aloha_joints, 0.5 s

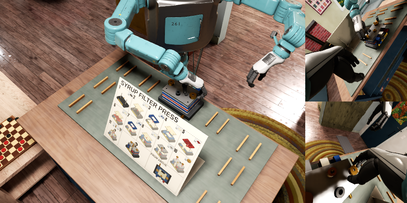R joints 108 24 -97 77 110 -51 -25, 597 -32 128, 0 0 -100, 32 95 0, 40, tips 15 19 125, 23 74 125, 7 74 125. L joints 104 42 -74 71 107 -76 -37, 620 219 210, 0 0 -100, -41 91 0, 34, tips 15 -22 124, 21 -71 125, 4 -71 125. Torso joints 202. Base. Camera 1297 -248 1012, -61 3 -79, 10 99 -3
[1.814, 0.739, -1.295, 1.247, 1.872, -1.326, -0.638, 0.35, 0.015, -0.022, 0.124, 0.021, -0.071, 0.125, 0.004, -0.071, 0.125, 1.884, 0.423, -1.699, 1.345, 1.925, -0.896, -0.430, 0.41, 0.015, 0.019, 0.125, 0.023, 0.074, 0.125, 0.007, 0.074, 0.125, 0.202, 0.000, 0.000, 0.000]

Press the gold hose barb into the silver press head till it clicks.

[1.815, 0.739, -1.295, 1.248, 1.871, -1.326, -0.638, 0.35, 0.015, -0.022, 0.124, 0.021, -0.071, 0.125, 0.004, -0.071, 0.125, 1.961, 0.494, -1.721, 1.462, 1.864, -0.882, -0.233, 0.29, 0.016, 0.028, 0.124, 0.023, 0.069, 0.125, 0.007, 0.069, 0.125, 0.202, 0.000, 0.000, 0.000]
